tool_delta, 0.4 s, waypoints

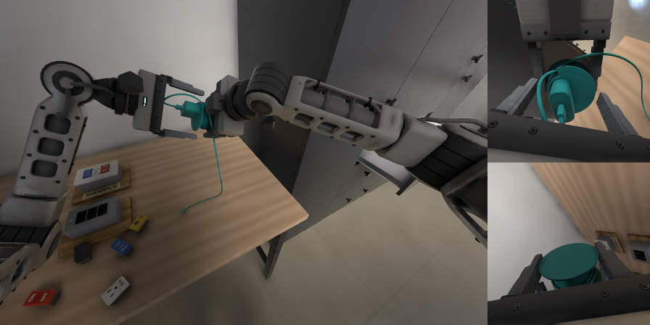R -87 206 398, -60 53 60, -6 72 -70, 78. L -118 188 380, 80 45 40, -21 83 -52, 92. Base. Head 6 42. Camera 626, 0 67 74, 100 0 0

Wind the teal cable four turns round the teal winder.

R501500499499500500490 L500499500500500601500 B500500500 E500500
